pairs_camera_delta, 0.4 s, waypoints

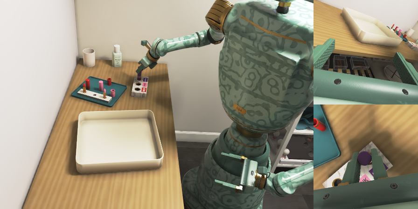R -93 -188 1615, -54 46 71, 52 -48 71, 21. L 234 234 1079, -94 -21 26, 33 -68 65, 110. Camera 904, 9 -80 -59

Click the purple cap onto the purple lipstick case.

R: position x=+0 y=+2 z=+2 rotation rx=-0.8 ry=+0.4 rz=-0.7 grip=+11 | L: position x=-2 y=-1 z=+0 rotation rx=-0.1 ry=+0.1 rz=-0.1
